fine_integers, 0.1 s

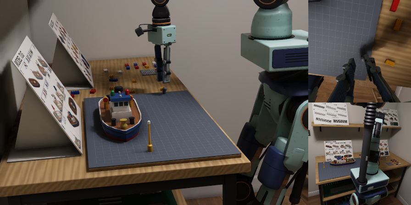R 365 -162 900, 0 0 -100, 41 -91 0, 26. Base. Camera 646 1596 1321, -13 -95 -28, -99 15 -4
36519,-16211,90026,-30720,-6519,-42,2581,0,0,0

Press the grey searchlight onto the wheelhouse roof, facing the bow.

35807,-17223,88826,-30691,-6653,-42,2581,8,5,0
